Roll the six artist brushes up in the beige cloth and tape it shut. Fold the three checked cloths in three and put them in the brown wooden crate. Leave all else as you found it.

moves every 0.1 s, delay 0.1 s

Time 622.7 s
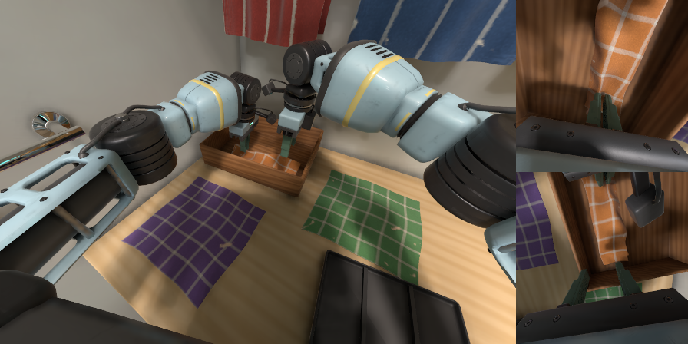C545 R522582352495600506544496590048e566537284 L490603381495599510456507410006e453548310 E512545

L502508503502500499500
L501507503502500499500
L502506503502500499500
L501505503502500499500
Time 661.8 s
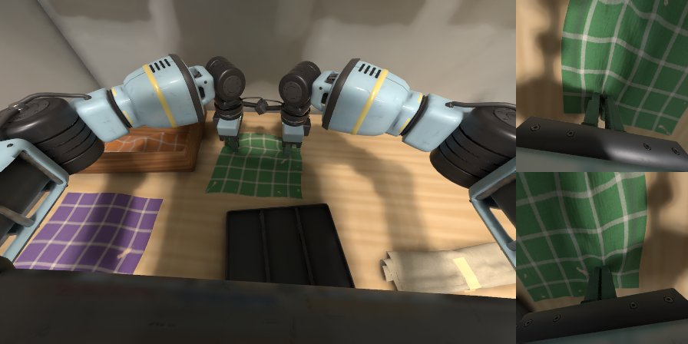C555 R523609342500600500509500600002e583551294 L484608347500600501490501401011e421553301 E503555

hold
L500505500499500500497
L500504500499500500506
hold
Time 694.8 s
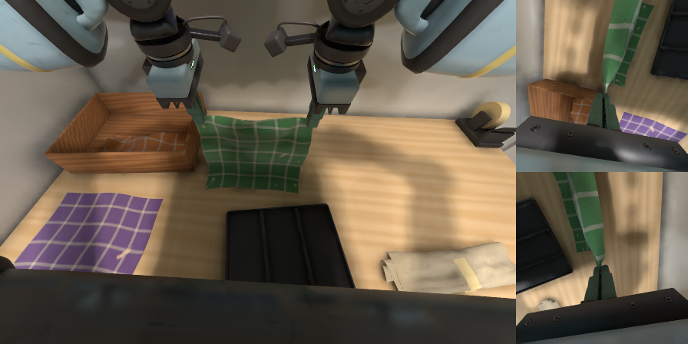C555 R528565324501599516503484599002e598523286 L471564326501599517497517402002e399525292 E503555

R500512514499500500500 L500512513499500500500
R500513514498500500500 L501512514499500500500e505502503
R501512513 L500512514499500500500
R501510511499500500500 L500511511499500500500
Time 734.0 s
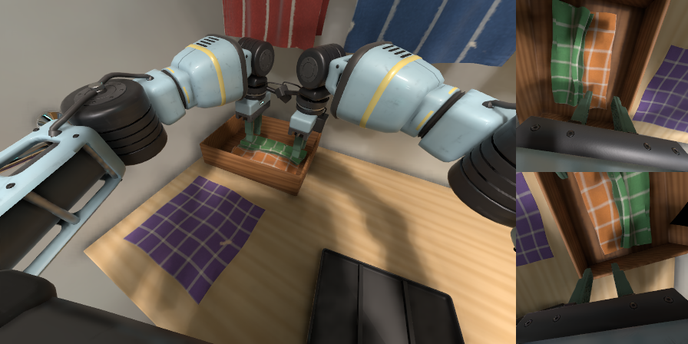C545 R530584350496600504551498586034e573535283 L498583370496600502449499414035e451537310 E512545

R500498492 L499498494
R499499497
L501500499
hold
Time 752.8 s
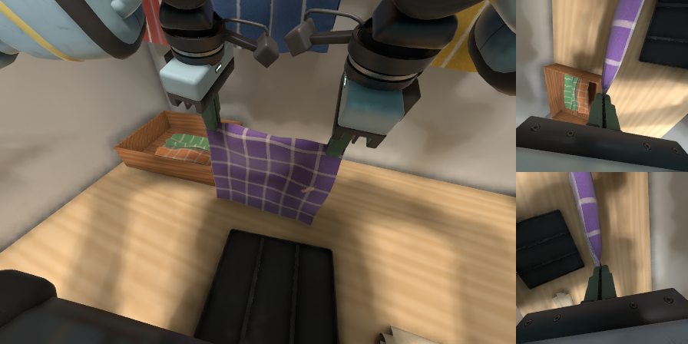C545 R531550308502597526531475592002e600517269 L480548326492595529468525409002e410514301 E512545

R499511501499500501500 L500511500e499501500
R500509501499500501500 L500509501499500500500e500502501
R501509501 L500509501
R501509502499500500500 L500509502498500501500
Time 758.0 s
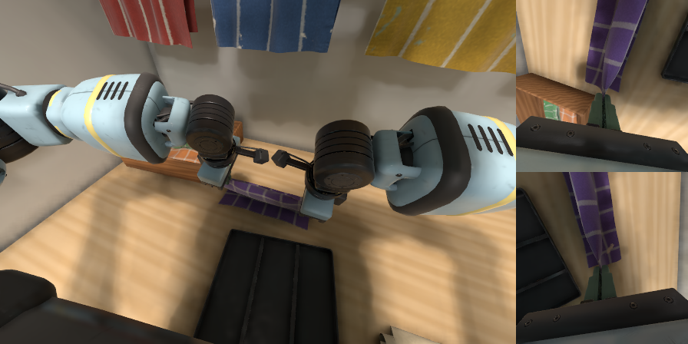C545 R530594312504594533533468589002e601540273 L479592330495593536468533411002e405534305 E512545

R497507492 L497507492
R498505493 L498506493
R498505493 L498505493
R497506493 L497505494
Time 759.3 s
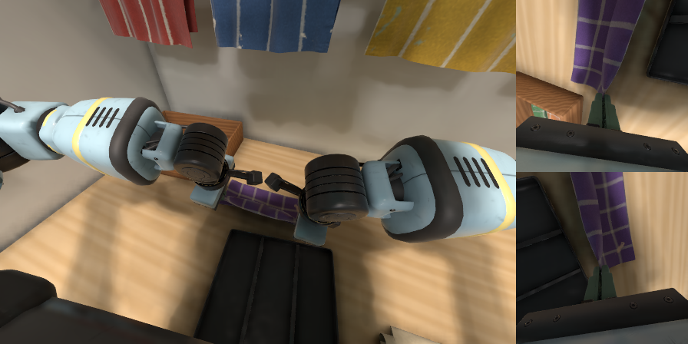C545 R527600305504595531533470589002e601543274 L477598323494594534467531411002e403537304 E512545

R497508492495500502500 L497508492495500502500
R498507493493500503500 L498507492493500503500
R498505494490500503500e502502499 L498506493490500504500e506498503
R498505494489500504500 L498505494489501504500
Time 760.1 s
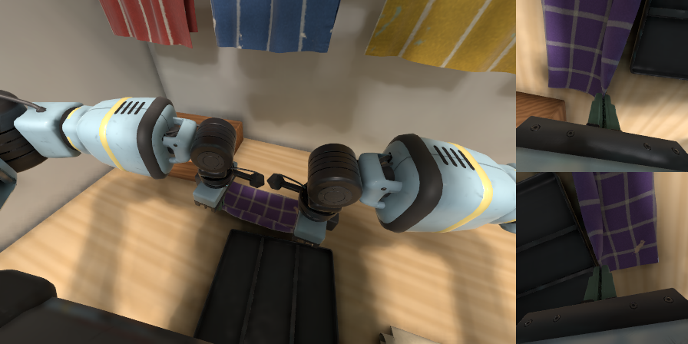C545 R526605301494600505534497594002e602548273 L475602320485598509465503406002e408538306 E512545

R503499508491500503500 L503500508491500504500
R502500508491500503500 L503500508491500503500
R502500508491500503500 L503500508491500503500
R503500509491500503500 L503500510492500503500
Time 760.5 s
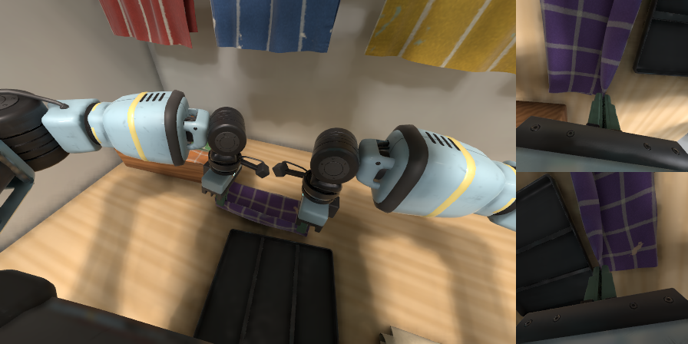C545 R527604305489599491534512593002e601550274 L477602323480598495466488407002e413539308 E512545

R504500511492500503500 L504501511493500503500
R505501512493500503500 L504502511493500503500
R504501512493500503500 L504502512493500503500
R504501512493500503500 L504501512493500503500
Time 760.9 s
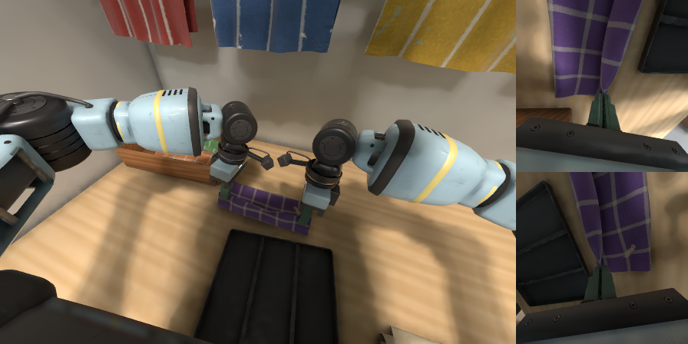C545 R529605310485597480533524591002e599552275 L478603328475596484467476409002e420541310 E512545

R504501511493500502500 L504501511493500502500
R504502510495500501500 L504502510495500501500
R504503510498500501500 L503503510498500501500
R503504509499500501500 L503503510499500501500
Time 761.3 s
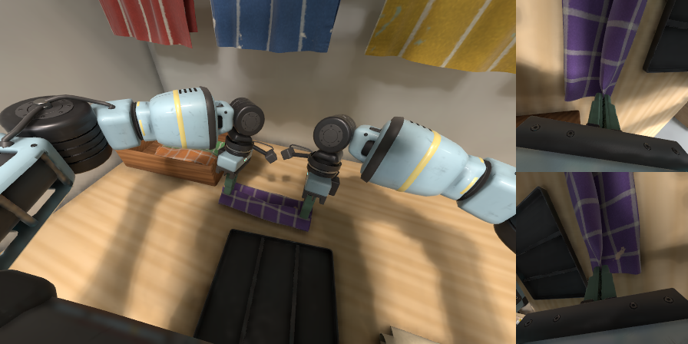C545 R531605314483595473532532589002e596553276 L480603333473594477467469411002e427543311 E512545

R504503509499500500500 L504503509499500501500
R503503509498500500500e494498503 L504504509499500501500e512500501
R503503509 L503504509499500500500e511498501
R503503509500500500500 L503503509e507501500
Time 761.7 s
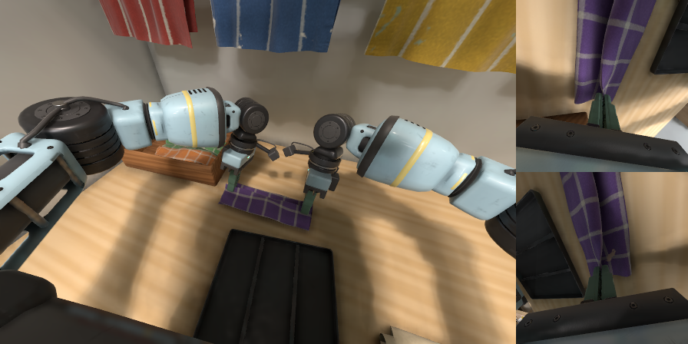C545 R532607318482594471532534588002e593553277 L482605337472593475468466412002e431543311 E512545

R503503508502500500500 L502502508502500500500
R503503507502500499500 L502503507502500500500
R503502506502500499500 L502502506502500499500
R501501504 L502502504
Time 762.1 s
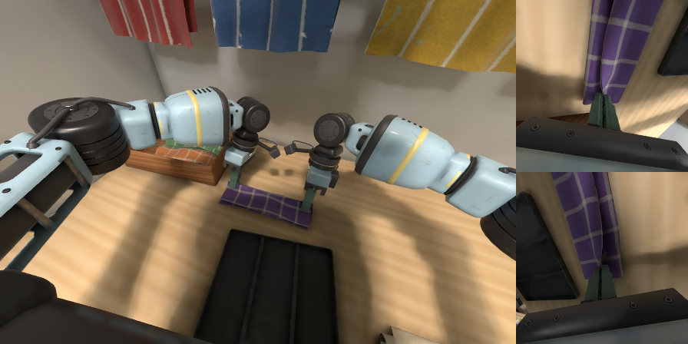C545 R534608321483595473533531589002e592553278 L483606340473594477467469411002e433544311 E512545

hold
hold
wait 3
L499500500
hold
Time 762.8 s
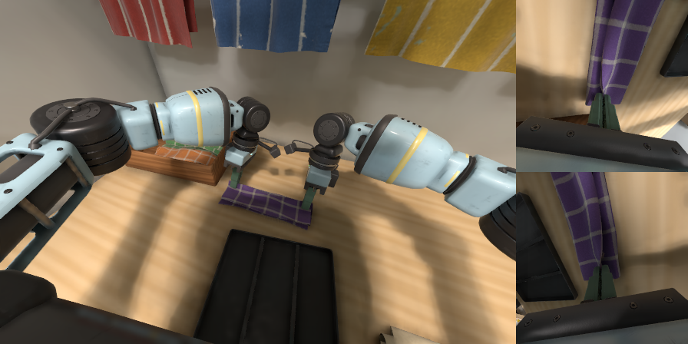C545 R534608322483595473533531589002e592553278 L483606340473594478467469411002e433544311 E512545

hold
hold
R500501500503500499500 L500501500503500499500
R500501500506500498500 L500502500506500498500
R500501500508500497500 L500501500508500497500
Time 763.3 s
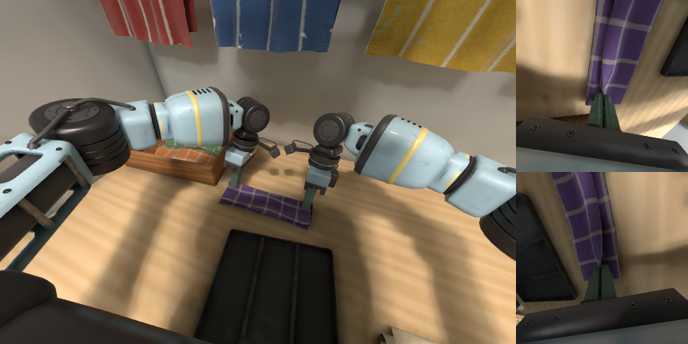C545 R533608322484596476533528590002e594553277 L483606340474595480467472410002e431544311 E512545

R500501501508500497510 L501500500507500497510
R501500503506500498507 L501500502506500498507
R502500504504500499516 L501501504505500498507
R502500505504501499500 L502501505504500498500
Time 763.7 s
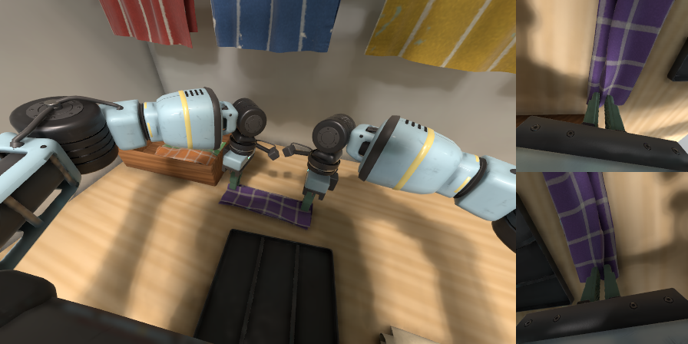C545 R534608323487598486534517593009e596552276 L483607341478597490466483407009e427543311 E512545

R502500505504500498517 L502500505503500499511
R502500505504500498500 L502500504503501499500
R501500505504500499509 L502500504504501499509
R502500504504500499500 L502500505504500498500
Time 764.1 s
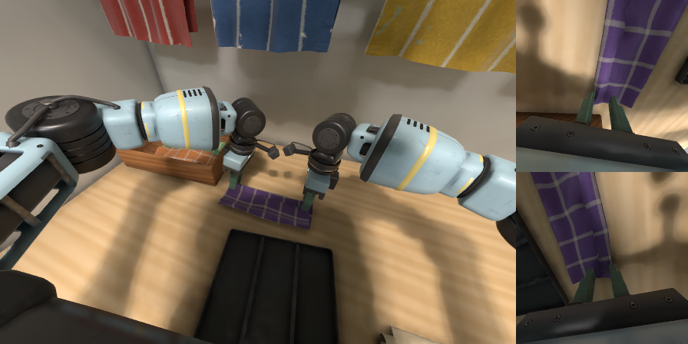C545 R535609325490599492534511593033e596551276 L484607343480598495465488407033e427543311 E512545

R502499504503500499500 L502499505504499498500
R501495504502500498500 L501494504502500497500
R500489503501500498500 L500489504500500496500
R501486503501500498500 L500486503499500495500e494492499
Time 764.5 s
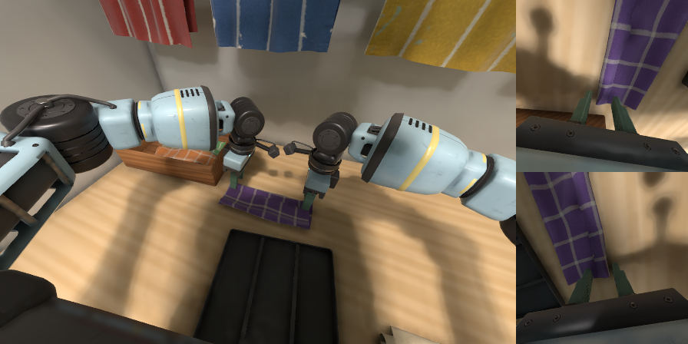C545 R535607326492600496534507594035e596550276 L484605345483599500465494407036e425542310 E512545

R501487503501500498503 L502487502499499495503
R497492502500500498500 L508492498499499496500
R493497501499500498500 L513498494499500496500
R492499501499500498500 L516500492499500496500
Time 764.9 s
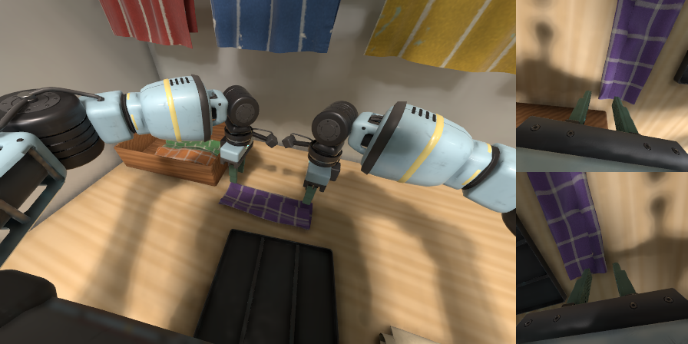C545 R534603328495600497535505594038e593547278 L487601345490599498466494406039e424540310 E512545

R492499501499499498500e489495505 L517500492498499495500
R492499501 L517500491498499495500
R492500501500500499500 L515501492499500496500
L510500495
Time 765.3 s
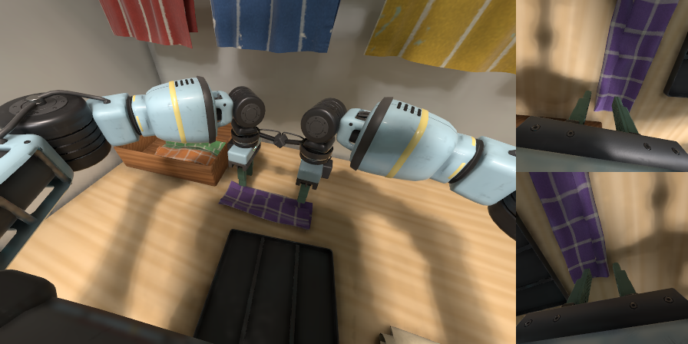C545 R531602328497600495534505594038e589546279 L494601341497600496466495406039e426542311 E512545

R499500500500500499500
R500500500 L500500500
hold
hold
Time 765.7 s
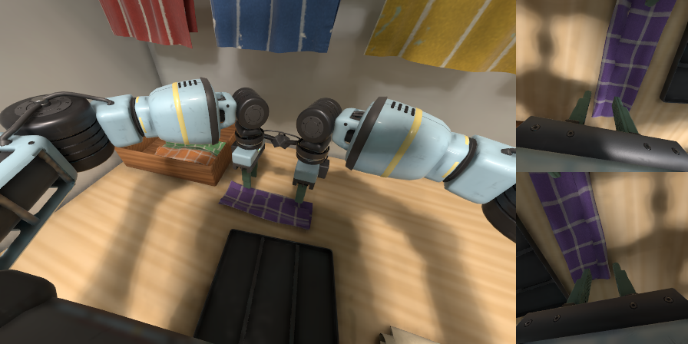C545 R530602328498600495534505594038e589546280 L495601340498600496466495406039e426542311 E512545

hold
R500506499500500500503 L499506499500499500503
R499512498500499500505 L499512498500499499506
R499515498 L498515497
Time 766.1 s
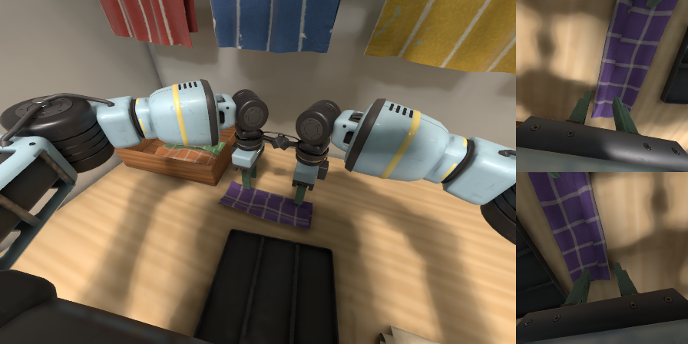C545 R530605328498600495534505594043e589548280 L495604340498600495466495406039e426543311 E512545

R499513498 L498513497
R499510498 L499511498500499500500
R499507499 L500507499
R500506500 L500505500e500499500
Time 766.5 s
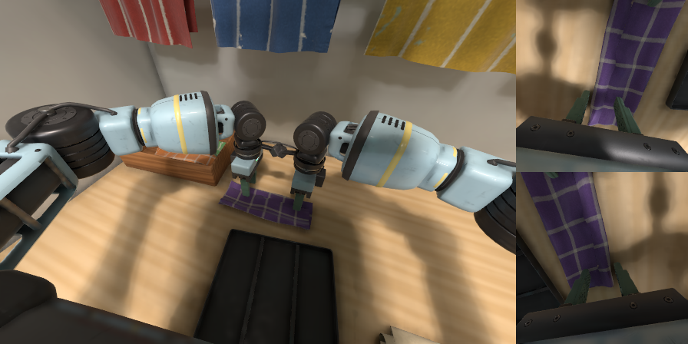C545 R530610327498600495533505594043e589550280 L495608339499600495467495406045e425546311 E512545

R500506500 L500505500
R500505500 L500505500
R500505500 L500505500
hold
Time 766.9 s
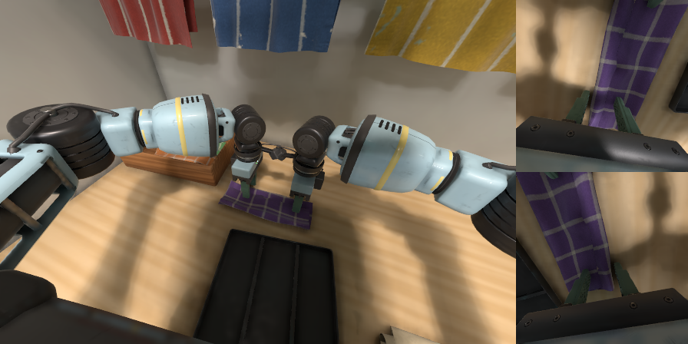C545 R530612327498600495533505594043e589551279 L494610339499600495467495406045e425546311 E512545

L500501500
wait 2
R500501500 L500501500
R500502500 L500502500
R500503500 L500503500
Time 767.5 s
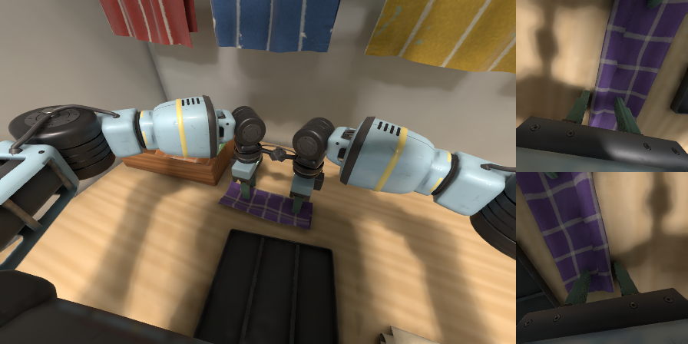C545 R530612327498600495533505594043e589552279 L494611339499600495467495406045e425546311 E512545

R500503500 L500503500
R500503500 L500503500
R500503500 L500504500
R500503500
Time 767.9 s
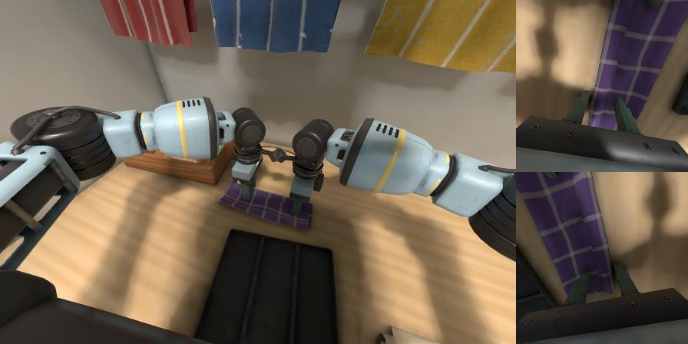C545 R530613327498600495533505594043e588552280 L495612339499600496467496406045e425547311 E512545

hold
R500503500500500500496 L500504499500500500496
R499503499
R499503498500500500492 L499503498500500500495
L499503498
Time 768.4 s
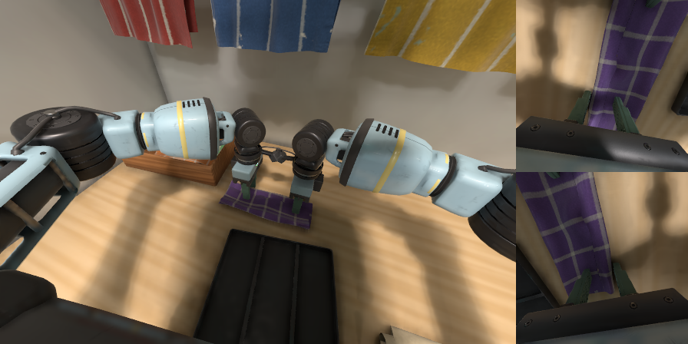C545 R529613327498600495533505594036e589552280 L494612339499600496467495406037e425547311 E512545

R500503499501500500495 L499504498500500500494
R500503498
R500503498500500500495 L499503498500500500497
R499503498
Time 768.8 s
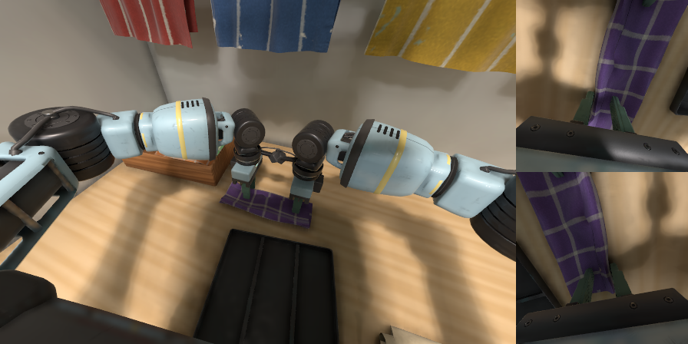C545 R529613326498600496533504594027e589552279 L494612338499600496467495406029e424547311 E512545

R500503498500500500496 L499503498500500500494
R500503498 L499503498
R500503498500500500496 L499504498500500500497
R499503497 L499503498
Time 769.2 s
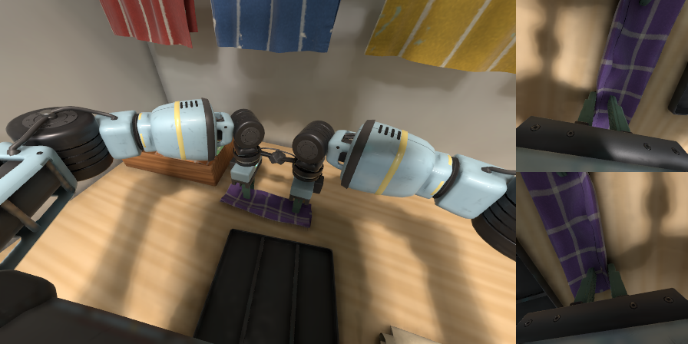C545 R529613325498600496533505594020e590552279 L494612337499600496467495406020e424547311 E512545

R499503498500500499495 L499503498500500500495
R499503498 L499504497
R500503498500500500495 L499504498500500500496
R500503497 L498503498
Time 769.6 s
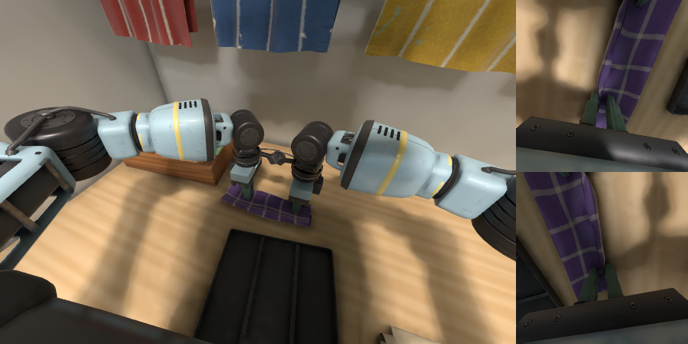C545 R529613325498600496533504594012e590552279 L494612336499600496467496406013e423547310 E512545

R500503497499500500496 L498503498500500500496
R499503497 L498504498
R499504497500500500495 L498504498
R499504496500500500495 L497503497
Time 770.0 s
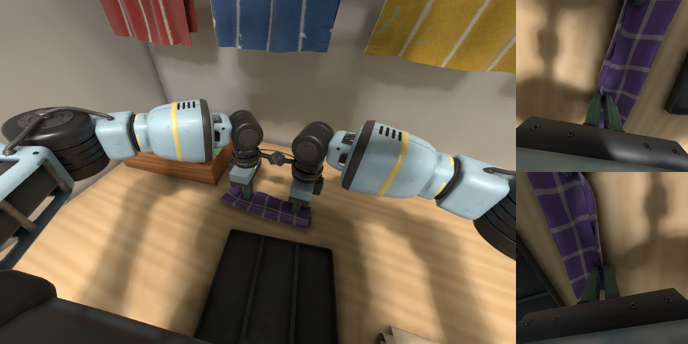C545 R528612324498600496533504594007e590552279 L494611336500600496467496406008e422547310 E512545

R500504496 L497504496
R500504497 L498504498499501501495
hold
L499503501500500501500
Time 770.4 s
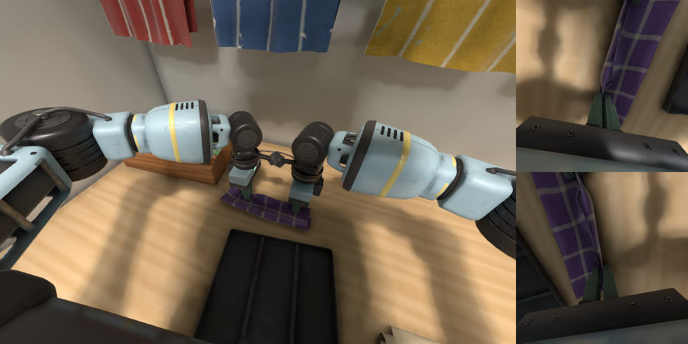C545 R528612323498600497533504594006e590552279 L493611335499600495467495406003e422547310 E512545

hold
hold
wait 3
R500499498499500499500 L498497500
R500493497 L498490499501499500500
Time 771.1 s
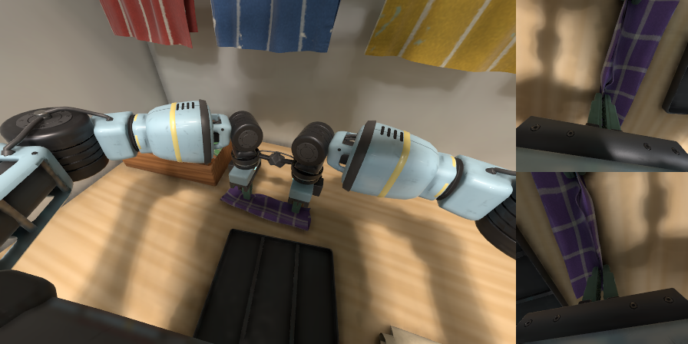C545 R528611323498600496533504594005e590552279 L493611334499600495467495406003e422547310 E512545

R500489496500499499500 L498485498
R500486497500499499500 L499484498
R500483498500500499500 L499482498501500501500
R499481498501500499500 L499481497
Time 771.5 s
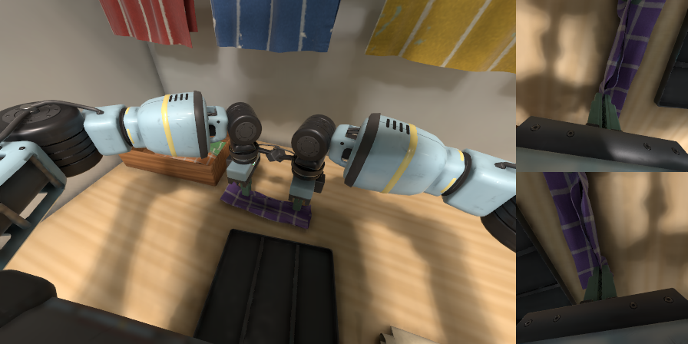C545 R528606321499600496533504594003e590549279 L493604333499600497467497405003e420543310 E512545

R499480497502500499500 L499480497501500500500
R499480497 L499480497502500499500e495486498
R499480497501500499500 L499480497
R500482497 L500481498501500500500
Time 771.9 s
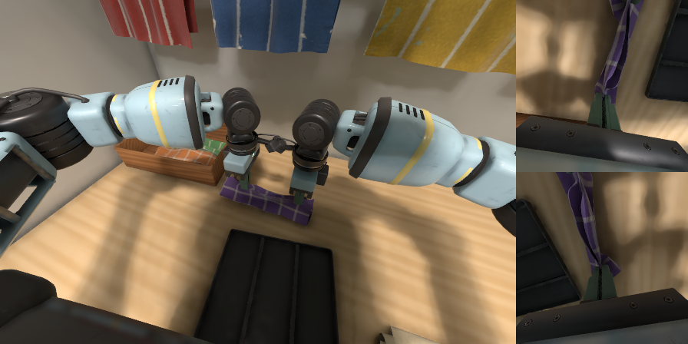C545 R527598320500600499533501595003e591545279 L492596332500600500467500405003e419539309 E512545

R500489498 L500489498
hold
hold
hold
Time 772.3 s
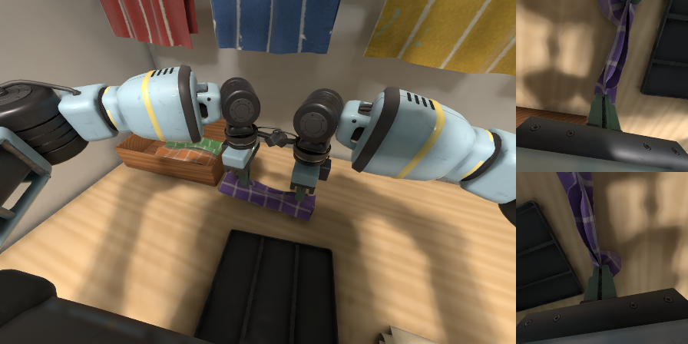C545 R527595320501600499532501595003e591543279 L492593332499600500468500405003e419537309 E512545

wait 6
R502494500501500500500 L502494501
R505488500501501500500 L505488502
R507483500 L507483502501501499500
R507481500500501500500 L508482502
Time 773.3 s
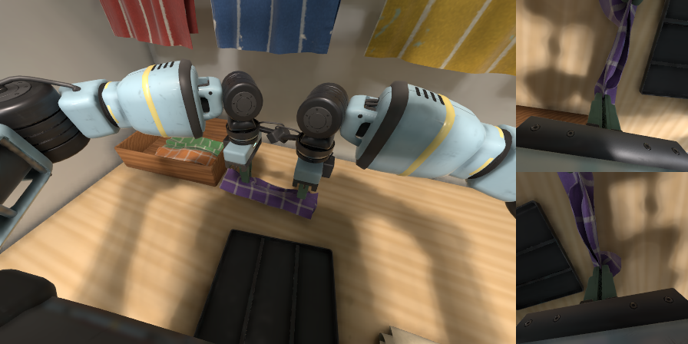C545 R529590320500600500533500594003e592541278 L494589332500600500467500406003e420536309 E512545

R508478501500501500500e506485496 L508479503500502500500
R510477501501502500500 L510478503500502500500
R513478501501502500500 L513479504500502500500
R515481501500503500500 L516480505500502500500
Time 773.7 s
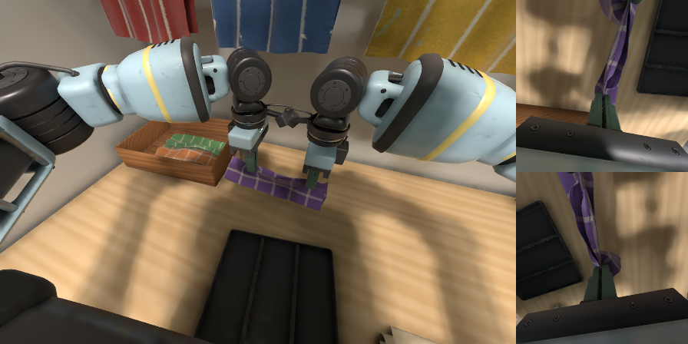C545 R533581320500600501535499594003e595535276 L499579333500600500464500407003e425532310 E512545

R517482501499503500500 L518482505500503500500
R518483501500503500500 L519484505500503500500e520489499
R517483501500503500500 L519484506500503500500
R516484501500503500500 L518484505501503500500
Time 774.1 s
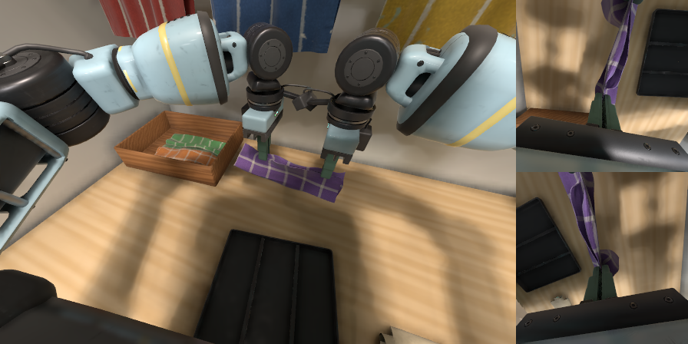C545 R540573321500600501540500592003e599532274 L507572335500600500460500408003e434527309 E512545

R515486502500503500500 L516485505501503500500
R514487501 L515486505
R512489501500502500500 L513489504500502500500
R510491500 L510491503500502500500
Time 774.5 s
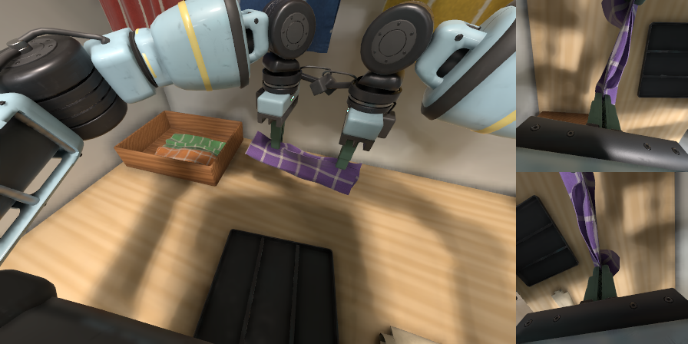C545 R546567321500600501543499590003e602530271 L513566337500600500457500410003e442525309 E512545

R506495500 L506495501
hold
hold
L499500501
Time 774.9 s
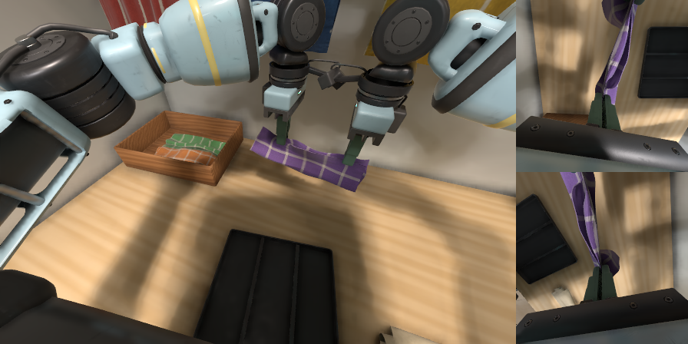C545 R548566321500600501543500590003e603529271 L515564338500600500456501410003e444524308 E512545

R500500500
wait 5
B500503502
B500509506
B501516511
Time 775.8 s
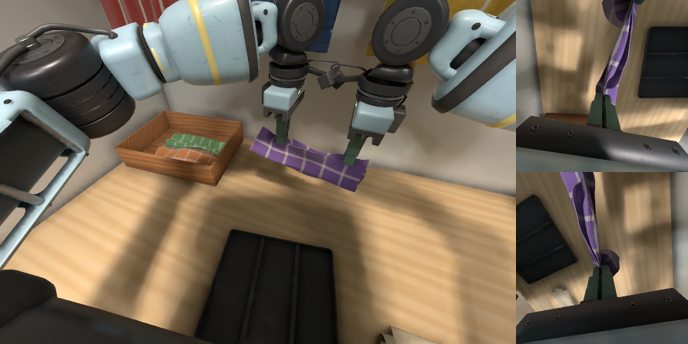C545 R548566321499600501543500590003e602529272 L514564338500600500456500410003e443524308 E512545

B501522515
B501527518
B501531520
R499500500500501499500 B501533521
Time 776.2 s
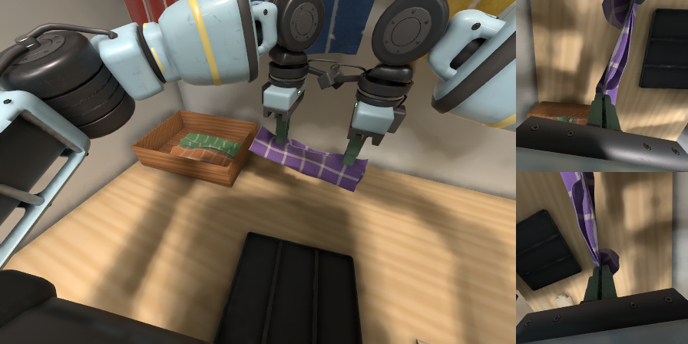C545 R548566321500600501543500590003e601529272 L515564338500600500456500410003e441524308 E512545

B501535522
B501535523
B502534523
B502531521
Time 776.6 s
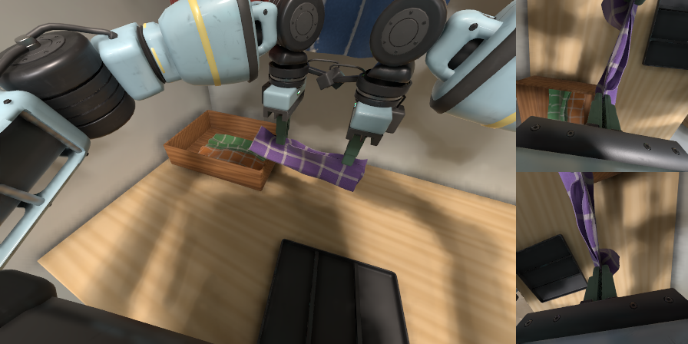C545 R548566321500600501544499590003e601529272 L515564338501600500456501410003e442524308 E512545

B501527518
B500522515
B500517511
R502499499 B501511507
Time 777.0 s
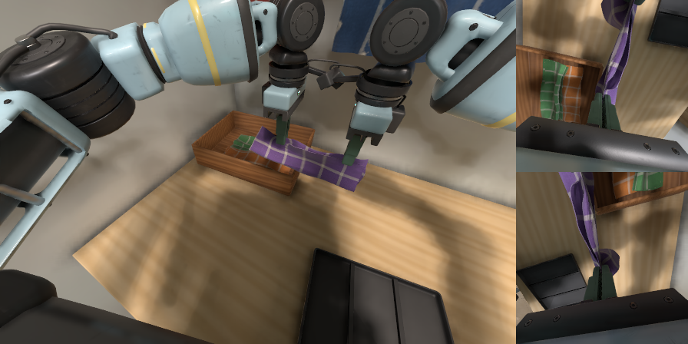C545 R548566321500600501544499590003e602529271 L515564338501600500456501410003e443524308 E512545

hold
hold
hold
hold
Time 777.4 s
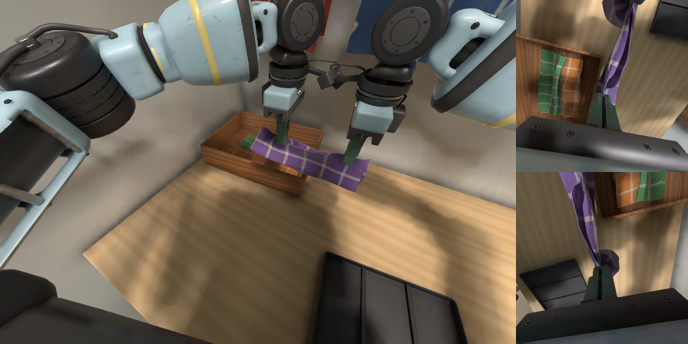C545 R548566321500600501544499590003e603529271 L515564338500600500456500410003e444524308 E512545

hold
hold
L500500500
hold
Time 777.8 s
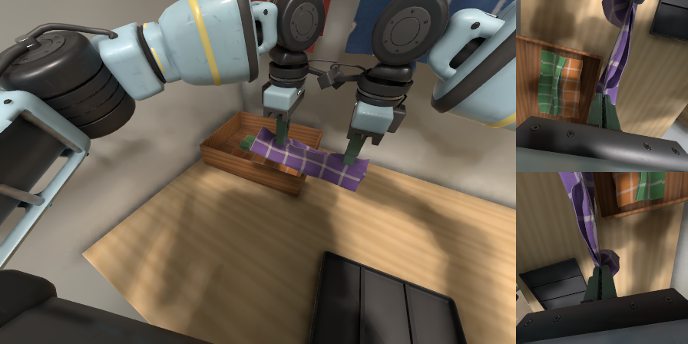C545 R548566321500600501544499590003e603529271 L515564338500600500456501410003e444524308 E512545

hold
hold
R496500507 L496501507500500501500
R492501514500500501500 L493501513499500502500
